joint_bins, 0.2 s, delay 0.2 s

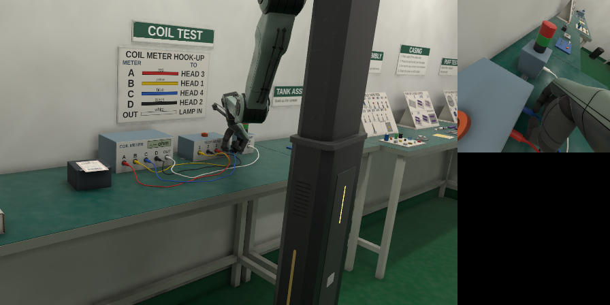R joints 41 24 68 -16 -75 65, 532 -430 31, 20 23 -95, -19 -95 -26, 2, tips 22 41 128, 24 72 130, 8 51 86, -13 49 76. Torso joints 781. Base. Camera -566 1073 510, 57 -78 -25, -79 -60 8

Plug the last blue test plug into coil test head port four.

130 112 165 121 114 120 26 128 123 128 127 133 128 128 128 128 128 128 128 128 128 128 128
